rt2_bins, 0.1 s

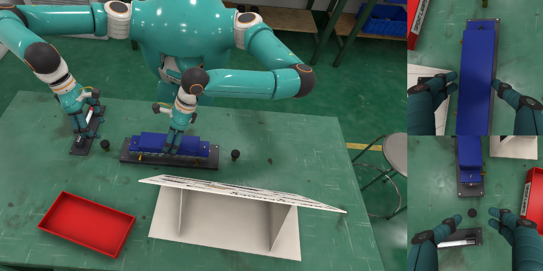R 511 -213 127, 10 31 -95, 99 -1 10, 47, tips 0 -33 145, 12 32 147, -12 32 147. L 511 2 83, 15 -29 -94, -99 -3 -15, 61, tips 0 39 145, 12 -40 146, -12 -40 146. Base. Camera 971 96 757, -59 1 -81, -6 100 6

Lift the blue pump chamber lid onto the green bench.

0 128 128 128 128 128 128 159 128 128 128 128 128 128 128 128 128 128 128 127 127 129 127 123 128 133 129 128 124 128 128 124 128 128 128 128
